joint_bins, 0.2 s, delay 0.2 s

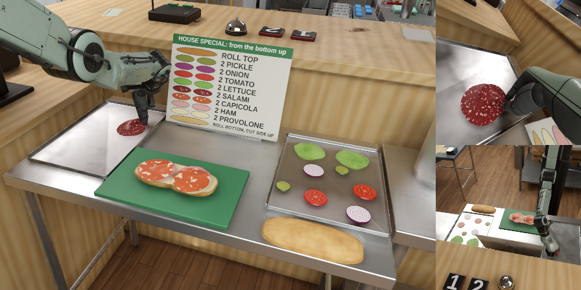R joints -10 45 30 34 -53 -64, 752 223 24, 1 0 -100, 53 85 0, 0, tips 19 49 149, 22 69 151, 8 53 82, -13 48 73. Torso joints 787. Base. Camera -44 -516 609, 73 40 -54, 50 -86 4

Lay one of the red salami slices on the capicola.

128 120 155 121 112 140 0 128 128 128 128 128 128 128 128 127 128 129 126 128 128 128 128
